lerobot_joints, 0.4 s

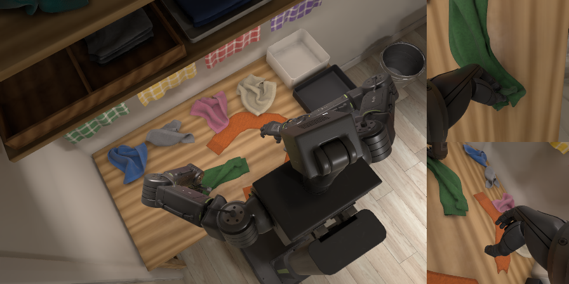R joints 44 53 -98 123 4 -51 69, 357 -117 952, 0 0 -100, 87 50 0, 50, tips 13 8 105, 18 71 105, 3 71 105, -10 71 102, -23 72 91. L joints 67 33 -137 82 72 -45 14, 322 294 828, -48 62 -62, -38 49 79, 0, tips 12 -28 105, 18 -40 105, 5 -40 105, -11 -38 102, -24 -40 92. Torso joints 935. Base. Camera -42 253 2288, 36 -11 -93, -51 -85 -10
{"right_j1.pos": 44.3, "right_j2.pos": 53.0, "right_j3.pos": -97.6, "right_j4.pos": 122.6, "right_j5.pos": 4.0, "right_j6.pos": -51.4, "right_j7.pos": 68.7, "right_grip.pos": 62, "right_thumb_x.pos": 12.8, "right_thumb_y.pos": 8.2, "right_thumb_z.pos": 104.5, "right_index_x.pos": 18.0, "right_index_y.pos": 71.0, "right_index_z.pos": 105.3, "right_middle_x.pos": 3.1, "right_middle_y.pos": 70.8, "right_middle_z.pos": 105.5, "right_ring_x.pos": -10.4, "right_ring_y.pos": 71.1, "right_ring_z.pos": 102.4, "right_little_x.pos": -23.3, "right_little_y.pos": 72.3, "right_little_z.pos": 91.3, "left_j1.pos": 66.8, "left_j2.pos": 33.4, "left_j3.pos": -137.1, "left_j4.pos": 81.9, "left_j5.pos": 72.0, "left_j6.pos": -45.1, "left_j7.pos": 14.3, "left_grip.pos": 0, "left_thumb_x.pos": 12.0, "left_thumb_y.pos": -28.3, "left_thumb_z.pos": 105.4, "left_index_x.pos": 17.8, "left_index_y.pos": -39.6, "left_index_z.pos": 104.7, "left_middle_x.pos": 4.9, "left_middle_y.pos": -39.8, "left_middle_z.pos": 105.3, "left_ring_x.pos": -10.6, "left_ring_y.pos": -38.3, "left_ring_z.pos": 102.5, "left_little_x.pos": -23.6, "left_little_y.pos": -40.1, "left_little_z.pos": 91.9, "t1.pos": 935.1, "forward.pos": 0.0, "left.pos": 0.0, "turn_left.pos": 0.0}

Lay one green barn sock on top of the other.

{"right_j1.pos": 44.3, "right_j2.pos": 53.0, "right_j3.pos": -97.7, "right_j4.pos": 122.5, "right_j5.pos": 3.9, "right_j6.pos": -51.4, "right_j7.pos": 68.8, "right_grip.pos": 62, "right_thumb_x.pos": 12.9, "right_thumb_y.pos": 8.3, "right_thumb_z.pos": 104.5, "right_index_x.pos": 18.0, "right_index_y.pos": 70.9, "right_index_z.pos": 105.3, "right_middle_x.pos": 3.2, "right_middle_y.pos": 71.1, "right_middle_z.pos": 105.6, "right_ring_x.pos": -10.3, "right_ring_y.pos": 71.3, "right_ring_z.pos": 102.4, "right_little_x.pos": -23.2, "right_little_y.pos": 72.9, "right_little_z.pos": 91.1, "left_j1.pos": 65.1, "left_j2.pos": 32.6, "left_j3.pos": -133.7, "left_j4.pos": 80.1, "left_j5.pos": 72.1, "left_j6.pos": -47.2, "left_j7.pos": 13.1, "left_grip.pos": 0, "left_thumb_x.pos": 17.2, "left_thumb_y.pos": -65.0, "left_thumb_z.pos": 85.8, "left_index_x.pos": 14.9, "left_index_y.pos": -20.3, "left_index_z.pos": 93.9, "left_middle_x.pos": 4.1, "left_middle_y.pos": -30.5, "left_middle_z.pos": 99.9, "left_ring_x.pos": -10.5, "left_ring_y.pos": -38.2, "left_ring_z.pos": 102.5, "left_little_x.pos": -23.4, "left_little_y.pos": -40.6, "left_little_z.pos": 91.9, "t1.pos": 935.5, "forward.pos": 0.0, "left.pos": -0.2, "turn_left.pos": 0.0}
